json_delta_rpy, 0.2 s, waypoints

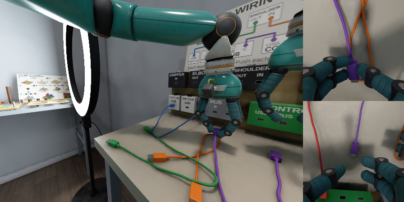R 476 -146 107, 11 -2 -99, 22 98 1, 21, tips 0 -20 146, 12 19 146, -12 18 146. L 490 -24 47, 9 -7 -99, 44 90 -2, 8, tips 0 12 144, 12 -13 145, -12 -13 146. Base. Head 23 9. Camera 181 37 167, 91 39 -16, 39 -92 0

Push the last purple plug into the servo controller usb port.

{"right": {"position": {"x": 1.4, "y": 5.8, "z": -1.2}, "rotation": {"roll": -0.1, "pitch": 0.1, "yaw": -1.0}, "thumb": {"thumb_x": 0.0, "thumb_y": -0.7, "thumb_z": 0.3}, "index": {"index_x": 0.0, "index_y": -0.3, "index_z": -0.1}, "middle": {"middle_x": 0.0, "middle_y": -0.1, "middle_z": 0.1}}, "left": {"position": {"x": 0.1, "y": 4.9, "z": -0.8}, "rotation": {"roll": 0.2, "pitch": 0.2, "yaw": 0.0}, "grip": 0.00, "thumb": {"thumb_x": 0.0, "thumb_y": -18.2, "thumb_z": -9.1}, "index": {"index_x": 0.0, "index_y": 14.2, "index_z": -6.1}, "middle": {"middle_x": 0.0, "middle_y": 15.3, "middle_z": -6.9}}, "base": {"forward": 0.0, "left": -0.1, "turn_left": 0.0}, "head": {"pan": -0.1, "tilt": 0.0}}
